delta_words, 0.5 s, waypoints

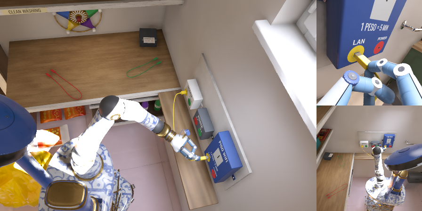R 323 1162 424, 82 13 -56, -58 23 -79, 15, tips 0 28 101, 6 3 141, -11 6 145. Base. Camera 2236, 10 85 51, 99 -11 0

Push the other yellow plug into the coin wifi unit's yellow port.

R right 6 away 2 close 13t500501501i492499495m508500497 B500500500
